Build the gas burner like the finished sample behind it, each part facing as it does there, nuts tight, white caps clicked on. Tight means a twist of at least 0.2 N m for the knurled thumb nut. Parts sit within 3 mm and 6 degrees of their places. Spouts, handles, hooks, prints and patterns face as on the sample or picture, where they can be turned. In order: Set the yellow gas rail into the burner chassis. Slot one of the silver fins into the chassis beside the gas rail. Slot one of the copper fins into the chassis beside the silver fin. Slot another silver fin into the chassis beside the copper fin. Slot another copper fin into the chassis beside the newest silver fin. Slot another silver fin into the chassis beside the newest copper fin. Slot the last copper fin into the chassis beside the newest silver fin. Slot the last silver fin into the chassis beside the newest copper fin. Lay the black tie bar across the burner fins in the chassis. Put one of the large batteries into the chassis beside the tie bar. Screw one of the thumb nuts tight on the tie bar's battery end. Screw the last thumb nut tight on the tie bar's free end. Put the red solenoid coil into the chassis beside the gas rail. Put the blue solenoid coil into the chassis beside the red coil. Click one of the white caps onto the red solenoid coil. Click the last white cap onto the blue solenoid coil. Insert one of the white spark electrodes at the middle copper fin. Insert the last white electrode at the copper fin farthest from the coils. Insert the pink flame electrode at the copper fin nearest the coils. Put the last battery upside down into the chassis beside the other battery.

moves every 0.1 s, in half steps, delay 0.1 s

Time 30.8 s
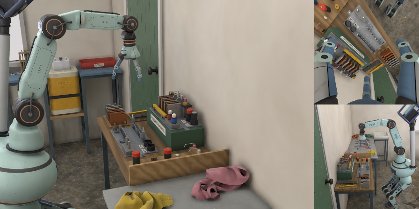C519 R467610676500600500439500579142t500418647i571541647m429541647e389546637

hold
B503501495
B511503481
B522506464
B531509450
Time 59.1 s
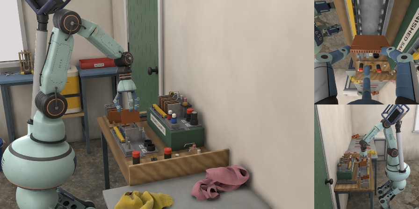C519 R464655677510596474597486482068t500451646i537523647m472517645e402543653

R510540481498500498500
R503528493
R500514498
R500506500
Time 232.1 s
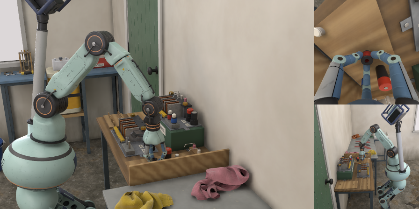C519 R495688608501600500566500575023t500482647i518510646m483510647e439563631

R483450522500492500500i496498498
R465442543500484500500
R449444563500478500500
R437452576500474500500t500505498i494497498m506496497
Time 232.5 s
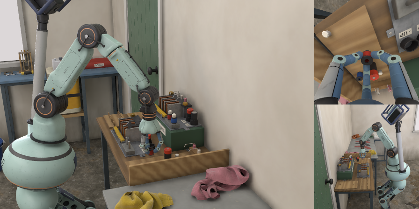C519 R490677615502600499559500581023t500482647i518510646m483510647e431556635

R433462583500470502500m507496497
R430468588500468502500
R429474586500468502500t500506497i493496497
R433480583500470502500
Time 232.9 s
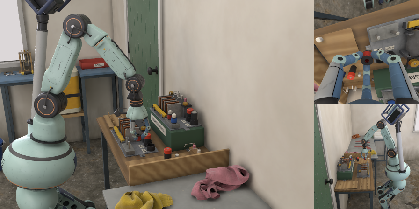C519 R475669633502600499540500592023t500482647i518510646m483510647e415547643

R441492573500474502500
R452502560500478502500
R468516540500486502500
R481526525502492500500t500504498i494497497m505496497
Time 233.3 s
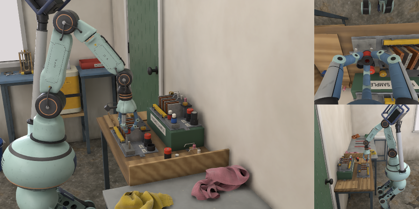C519 R463668648501600499522501598022t500482646i518510646m483510647e402542647

R492522510502496500500t500503499i495497498m505496498
R498512502m504496498
R500506500i496498498
R500504500m505497498
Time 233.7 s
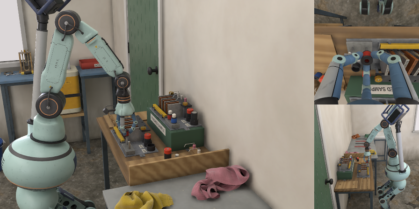C519 R461672650502600499519500598023t500481647i517510646m482510647e404543648

hold
hold
hold
R502502500
R502506500
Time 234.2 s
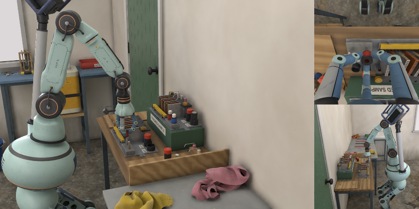C519 R461673650502600499520500598023t500482647i518510646m482510647e405543648

R504508499498500500500
R504510499
R502510500
R500510500
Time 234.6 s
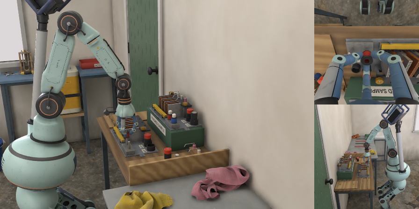C519 R462674650501600499520501598023t500482647i518510646m482510647e407544648

R500512500
R500512500
R500510500
R500510500
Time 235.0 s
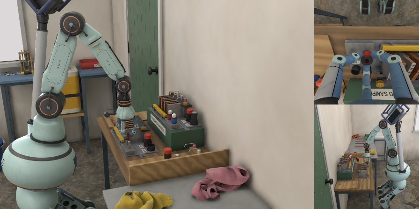C519 R462677650501600498520501598023t500482647i518510646m482510647e409545648

R500512500
R500512500
R500510500
R500510500
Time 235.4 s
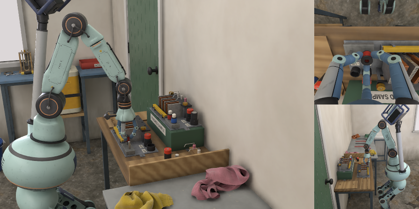C519 R462679650501600498520501598023t500482647i518510646m482510647e411545648

R500510500
R500510500
R500510500
R500512500
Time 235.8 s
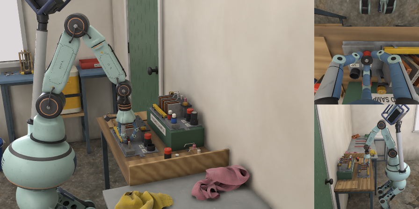C519 R462682649501600498520501598023t500482647i518510646m482510647e413546649

R500512500
R500510500
R500506500
hold
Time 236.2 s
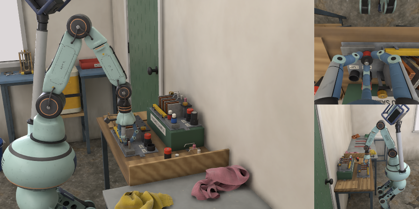C519 R462684649501600498519501598023t500482647i518510646m482510647e416547649

Rt500505498i496497499m506497498
Ri495496498m506497497
Rm506497498
Rt500502499i498499499m502499499
R500500500t500499500i500501500m499500500
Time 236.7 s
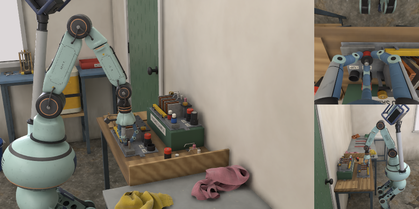C519 R462684649501600498519501598023t500482646i518509646m483510646e416547649

R500498500t500497500i502502500m497501500
R500494500t500495500i504503500m496502500
R500480500t500486500i512507500m489507500
R502466500i509505500m490506500
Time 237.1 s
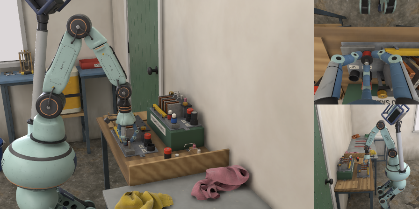C519 R462684650501600498520501598028t500479647i520511646m480511646e415547649

R514456489500504500500t500492500m493504500
R530450477500508500500i502501500
R554454459500512500500
R575466442500518500500
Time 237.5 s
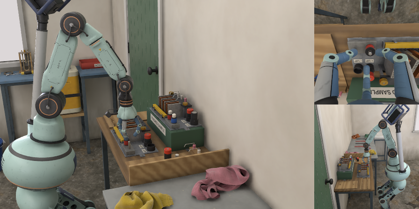C519 R465674647502600499522501597050t500467647i529516646m471517647e409545648

R589480430500522502500
R594488425500522502500
R596494425500522500500
R594498427500524498500
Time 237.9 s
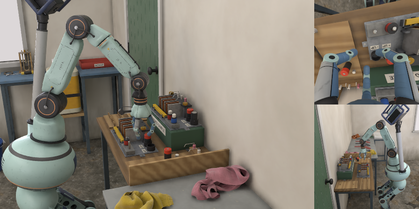C519 R483669633500600499537501593051t500467647i529516646m471517647e419549643

R594504425500524498500
R594508425500522500500
R592516428500522500500
R587524431500522498500
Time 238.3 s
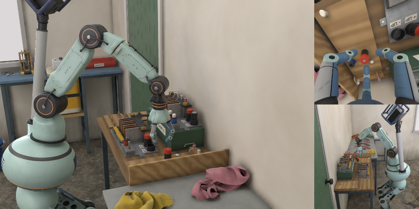C519 R504669616499600500553500585051t500467647i529516646m471517647e435559636

R575536442500518498500
R559544454500514498500
R537546473500510498500
R518544488
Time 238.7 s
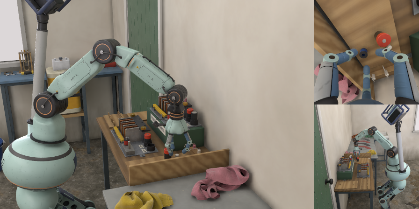C519 R520676603499600501564500577051t500467647i529516646m471517647e448573627

R507532496
R502518500
R500506500
hold
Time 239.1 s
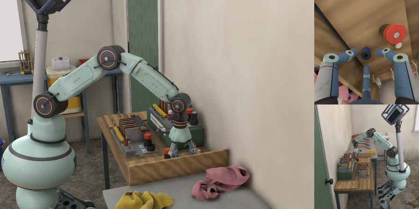C519 R523683601500600500565500576051t500467647i529516646m471517647e452578626

hold
R500508500t500505500i496498500m504498500
R500518498498502498500
R498522498t500505500i496498500m504498500
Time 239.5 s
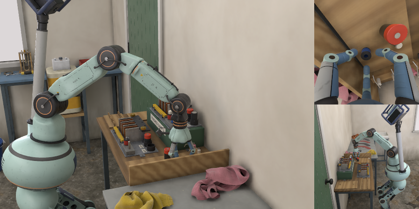C519 R523684601500600500565500576049t500468647i528516646m471517647e452578626

R498520500t500505500i496498500m504497500
R500516500t500505500i496498500m504497500
R500510500t500505500i496498500m504497500
R500504500t500505500i496498500m504498500
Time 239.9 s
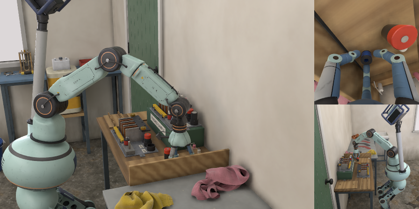C519 R523688601501600499566500575036t500475647i523513646m477513647e453579626

Rt500505500i496498500m504498500
Rt500505500i496498500m504498500
Rt500505500i496498500m504498500
Rt500501500i496498500m501500500
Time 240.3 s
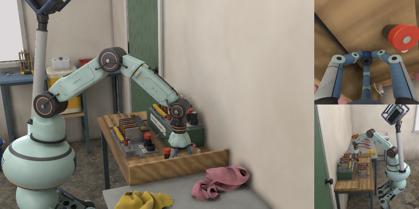C519 R523689601501600499566500575026t500481647i519511646m481511647e453580625

Rt500502499i498499499m503498499
Rt500505497i495496497m507495496
Rt500505498i496497498m506496497
R500496500
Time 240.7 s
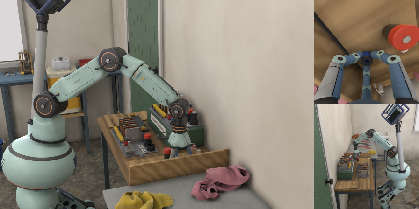C519 R523689601501600499566500575023t500482647i517510646m482510647e453580626

R498480500
R497462503500498500500
R484444510500494500500
R466430522500488500500
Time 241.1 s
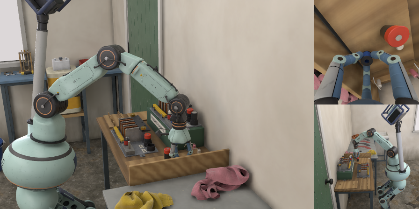C519 R522683601501600499565500576023t500482647i517510647m482510646e452577626

R441432538500480500500
R421444551500472500500t500505498i495497498
R411458557500468502500i494497497m506496497
R402470564500464502500t500506497i494496497
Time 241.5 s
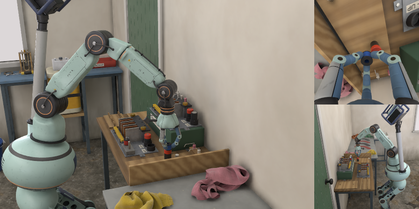C519 R508670610502600499551500586023t500482647i517510646m482510646e439563632

R396480567500462502500
R396486567500464502500m507496497
R398492566500464502500
R402498566501464504500
